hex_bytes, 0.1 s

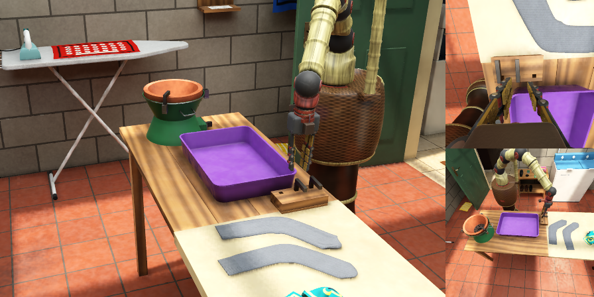R 253 782 1600, -3 100 6, -94 -1 -34, 35. Base. Camera 926, 0 42 91, 100 -1 0

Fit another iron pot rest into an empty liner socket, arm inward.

8097F780B8147FB7E5BB3800800800
